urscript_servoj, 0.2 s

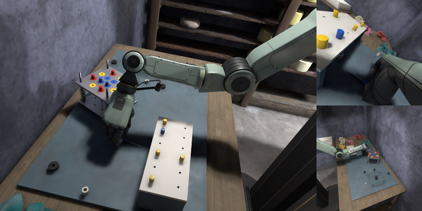R joints -7 36 60 36 -86 -73, 687 201 910, 0 0 -100, 16 99 0, 11, tips 22 35 129, 23 78 131, 8 52 89, -14 49 79. Torso joints 732. Base. Camera 547 664 1493, 5 -75 -66, -98 -17 12
servoj([-0.1239, 0.6261, 1.0537, 0.6225, -1.4925, -1.2808])
rq_move(231)
set_thumb([0.022, 0.035, 0.129])
set_index([0.023, 0.078, 0.131])
set_middle([0.008, 0.052, 0.089])
set_ring([-0.014, 0.049, 0.079])
set_torso([0.732])
set_base([0.000, 0.000, 0.0000])

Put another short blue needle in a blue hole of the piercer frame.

servoj([-0.1237, 0.6285, 1.0078, 0.6265, -1.4590, -1.3122])
set_middle([0.008, 0.052, 0.090])
set_base([0.000, 0.000, 0.0001])
